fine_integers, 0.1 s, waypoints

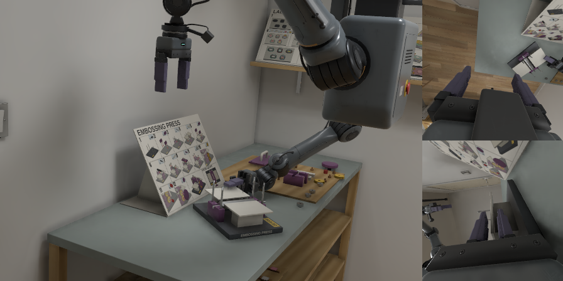R 423 -72 917, 25 97 1, 5 0 -100, 24. L 432 315 1300, 0 0 -100, 0 -100 0, 94. Base. Camera -241 1388 1459, 44 -87 -23, -88 -47 8
42329,-7207,91736,-15571,1583,-2429,2365,43163,31529,129962,-31414,-9,0,9400,0,0,0

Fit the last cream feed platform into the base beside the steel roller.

42373,-7214,91789,-15503,1600,-2435,2481,43161,31508,129927,-31415,-9,-1,9400,6,57,1
